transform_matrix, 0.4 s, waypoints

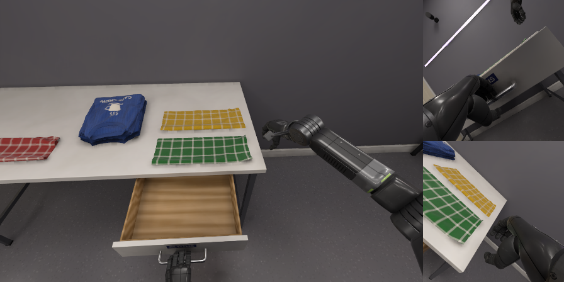R 602 -258 944, 17 3 -98, 97 17 17, 40, tips 15 20 124, 21 75 125, 4 74 125, -13 75 122, -27 77 110. L 260 71 713, 71 0 -70, -70 0 -71, 28, tips 15 -26 124, 21 -70 125, 4 -69 125, -12 -71 122, -28 -73 109. Base. Head -3 45. Camera 72 -5 1484, 71 -4 -70, -5 -100 0
right matrix: -0.176 0.969 0.171 0.602 0.984 0.174 0.026 -0.258 -0.004 0.173 -0.985 0.944; gripper: 0.040; thumb: 0.015 0.020 0.124; index: 0.021 0.075 0.125; middle: 0.004 0.074 0.125; ring: -0.013 0.075 0.122; little: -0.027 0.077 0.110
left matrix: 0.000 -0.704 0.710 0.260 -1.000 -0.002 -0.002 0.071 0.003 -0.710 -0.704 0.713; gripper: 0.028; thumb: 0.015 -0.026 0.124; index: 0.021 -0.070 0.125; middle: 0.004 -0.069 0.125; ring: -0.012 -0.071 0.122; little: -0.028 -0.073 0.109
base: 0.000 0.000 0.000
head: -0.051 0.780

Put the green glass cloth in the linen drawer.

right matrix: -0.176 0.970 0.170 0.602 0.984 0.175 0.025 -0.258 -0.005 0.172 -0.985 0.944; index: 0.021 0.074 0.125
left matrix: 0.001 -0.705 0.709 0.258 -1.000 -0.002 -0.001 0.071 0.002 -0.709 -0.705 0.716; gripper: 0.029; thumb: 0.015 -0.024 0.124; index: 0.021 -0.069 0.125; ring: -0.012 -0.070 0.122; little: -0.028 -0.072 0.109
